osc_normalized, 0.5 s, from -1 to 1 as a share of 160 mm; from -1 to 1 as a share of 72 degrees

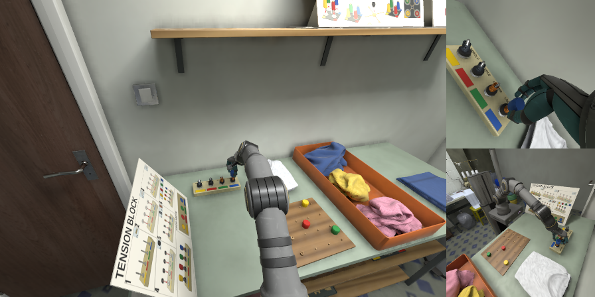R 665 -90 890, -2 -1 -100, 99 15 -2, 29, tips 12 18 105, 20 60 105, 5 60 106. Base. Camera 25 135 1482, 80 -22 -56, -27 -96 0

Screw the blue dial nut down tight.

[-0.001, -0.002, 0.002, -0.001, -0.007, 0.212, 0.29, 0.000, 0.000, 0.000, 0.000, 0.000, 0.000, 0.000, 0.000, 0.000, 0.000, 0.000, 0.000]
